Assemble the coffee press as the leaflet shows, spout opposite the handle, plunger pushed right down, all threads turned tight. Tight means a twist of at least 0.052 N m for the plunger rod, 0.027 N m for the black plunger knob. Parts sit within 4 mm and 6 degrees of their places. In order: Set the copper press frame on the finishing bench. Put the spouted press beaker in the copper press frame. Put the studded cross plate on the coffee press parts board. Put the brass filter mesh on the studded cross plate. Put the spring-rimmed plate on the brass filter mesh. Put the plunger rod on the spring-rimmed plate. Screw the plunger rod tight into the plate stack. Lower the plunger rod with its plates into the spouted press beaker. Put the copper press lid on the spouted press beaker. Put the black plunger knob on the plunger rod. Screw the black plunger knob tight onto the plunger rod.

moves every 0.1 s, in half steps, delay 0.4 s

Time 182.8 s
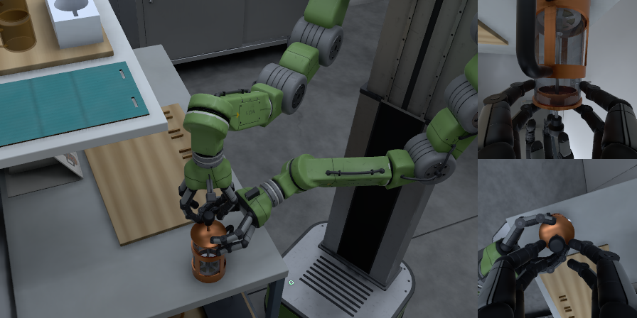C544 R488715439500600500403500474034t518475647i518525647m482524646r482476646e527678500 L490730435419522446555500417067t518541647i518458647m482469646r482531646e617712482

R495498486498390501500t500499500m500501500 Lt500491500i500512499m500503500r500497500
R499498486500390500500r500499500 Lt500490499i500515498m500506499r500495499
R501496484500390500500 Li500514498
R504498485498390501500 Lt500491499i500512499m500501500r500499500
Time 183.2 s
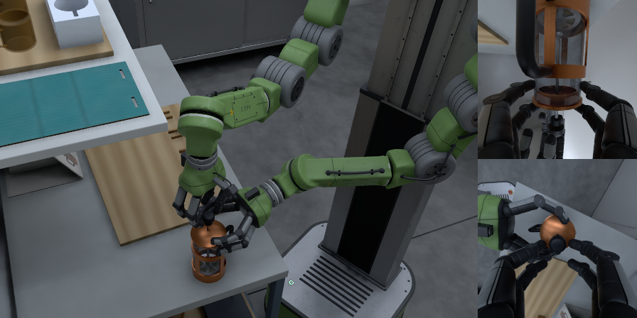C544 R485715437500600500450500413034t518475647i518525647m482525647r482475647e526672500 L490730435419522446555500417068t518542646i518458647m482466646r482534646e617711482

R509498486498390501500 Lt500492500i500510500m500498501r500502501
R513498488500390500500 Lt500493500i500509500m500497501r500503501
R514496489500390500500 Lt500494499i500508499m500497500r500503500
R517498492500388500500 Lt500494499i500508499
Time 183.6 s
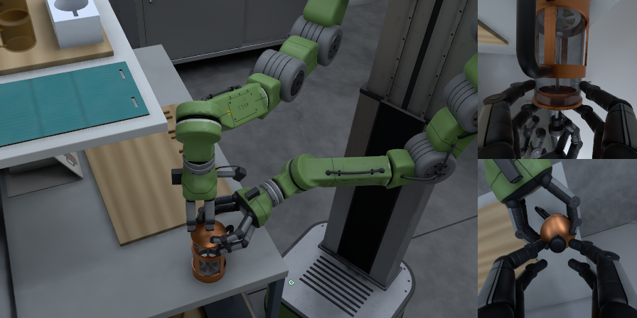C544 R485715434500600500529500404035t518474647i518525647m482525647r482475647e526668498 L490730435419522446555500417067t518541647i518458647m482470646r482530646e617711482

R518498494498388501500 Li500509499m500499500
R519498498498390501500 Lt500492499i500512499m500503500r500497500
R518498504501390502500 Lt500490499i500515498m500505499r500495499
R518500507501390502500 Li500514498
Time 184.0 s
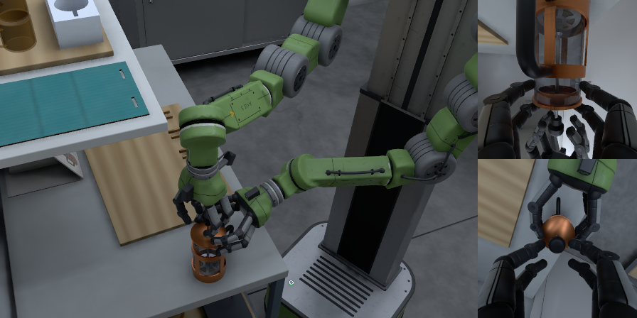C544 R487715431500600500590500457035t518474647i518525647m482525647r482474647e527664496 L490730435419522446555500417068t518541647i518458647m482466646r482533646e617711482

R519498508500390500500e508502507 Lt500492499i500512499m500501500r500499500
R517500512500390500500 Li500510500m500498501r500502501
R514498515500388500500e507504510 Lt500493500i500509500m500497501r500503501
R510498517500388500500e506500511 Lt500494500i500508500r500503501
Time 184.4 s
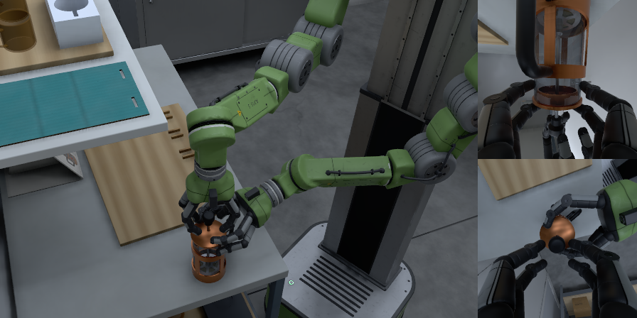C544 R491715431500600500593500536035t518474647i518525647m482525647r482474647e529661498 L490730435419522446555500417067t518541647i518458647m482469646r482530645e617711482

R508498517500390500500e506504511 Lm500498500
R503500518501390502500e503504510 Lm500499500r500501500
R500500520501390502500e502504509 Lt500492499i500511499m500502499r500498499
R498498517500396500500 Lt500491499i500513498m500504499r500496499
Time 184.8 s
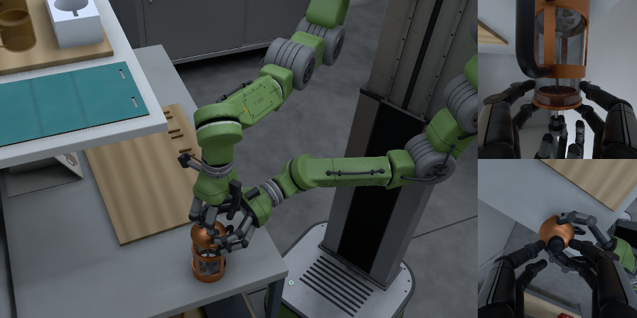C544 R494715434500600500536500593035t518474647i518525647m482525647r482474647e531662501 L490730435419522446555500417068t518541647i518458647m482467646r482533647e617712482

R497498512500416500500e496500505
R497498510500442500500e496504501 Lt500492499i500511499m500501500r500499500
R499498506500470500500e497502500 Lt500493499i500510499m500499500r500501500
Li500509499m500498500r500503500
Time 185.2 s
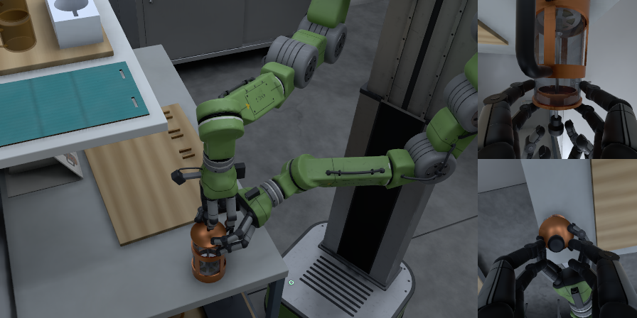C544 R493715437500600500458500591035t518474647i518525647m482525647r482474647e532662504 L490730435419522446555500417067t518541647i518458647m482468646r482532646e617711482

Lt500494500i500508500m500497501
Lm500498501
Rt500504500i500495500m500496500r500505500 Lt500492499i500511499m500502500r500499500
Rt500510500i500490500m500491500r500510500 Lt500491499i500514499m500505499r500496500
